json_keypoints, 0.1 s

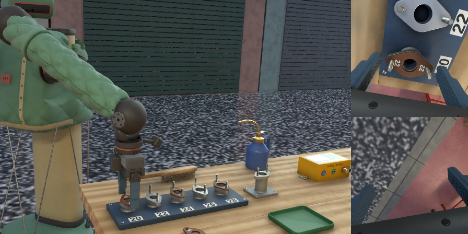R 538 75 332, 0 0 -100, 0 100 0, 110. L 687 842 48, 0 0 -100, 71 71 0, 85. Camera 1470 1233 454, -92 -32 -22, -34 94 4
{"right": {"points": [538.1, 75.0, 452.4, 537.9, 9.7, 332.5, 537.9, 139.7, 332.2]}, "left": {"points": [687.1, 842.5, 168.4, 724.1, 879.3, 48.4, 650.0, 805.6, 48.5]}}

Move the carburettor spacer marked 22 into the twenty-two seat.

{"right": {"points": [538.4, 75.0, 452.3, 538.1, 9.7, 332.5, 538.1, 139.7, 332.1]}, "left": {"points": [687.1, 843.1, 168.0, 714.6, 870.5, 48.0, 659.6, 815.8, 48.0]}}
